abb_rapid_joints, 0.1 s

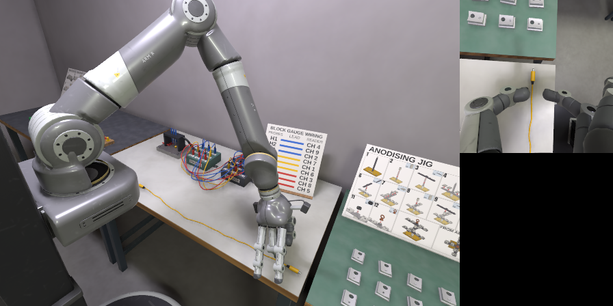R joints 10 49 -34 120 -137 -4 -77, 397 -410 83, -1 -44 -90, -100 -8 5, 22, tips 0 -24 158, 30 125 157, 0 22 160, -30 125 157. Torso joints 849. Camera -100 -551 667, 70 52 -49, 61 -79 4
MoveAbsJ [10.5,49.0,-33.8,120.0,-136.7,-4.3,-77.4], vmax, fine, tool0;
g_MoveTo 22.2;
Set_thumb [0.0,-23.9,158.1];
Set_index [30.3,124.6,156.9];
Set_middle [0.0,21.5,160.1];
Set_ring [-30.3,125.0,156.6];
Set_torso [849.3];

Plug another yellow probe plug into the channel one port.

MoveAbsJ [6.6,55.4,-34.5,119.4,-136.2,4.5,-77.3], vmax, fine, tool0;
g_MoveTo 22.4;
Set_thumb [0.0,-24.1,157.7];
Set_index [30.3,124.8,156.7];
Set_middle [0.0,22.3,159.6];
